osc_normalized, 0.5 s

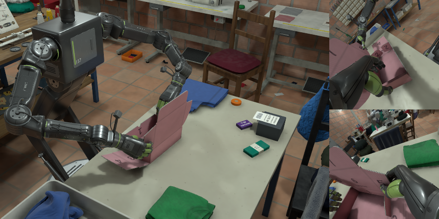R 538 -161 139, 2 87 -50, 98 -12 -17, 0, tips 16 45 121, 21 58 124, 4 58 125, -12 58 121, -28 58 109. L 467 108 117, -2 -10 -99, 9 99 -10, 65, tips 15 -9 124, 21 -88 125, 4 -91 126, -12 -85 122, -27 -85 110. Base. Camera 1169 -1150 1059, -41 73 -54, 87 50 2

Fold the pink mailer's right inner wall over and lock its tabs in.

[-0.001, -0.006, 0.000, 0.000, 0.000, 0.000, 1.00, 0.000, 0.000, 0.000, 0.000, 0.000, 0.000, 0.000, 0.000, 0.000, 0.000, 0.000, 0.000, 0.000, 0.000, 0.000, -0.018, -0.428, -0.325, 0.171, -0.016, -0.005, -0.24, 0.000, 0.000, 0.000, -0.001, 0.007, 0.000, -0.001, 0.019, -0.001, 0.000, 0.000, 0.000, 0.000, 0.000, 0.000, 0.000, 0.000, 0.000]
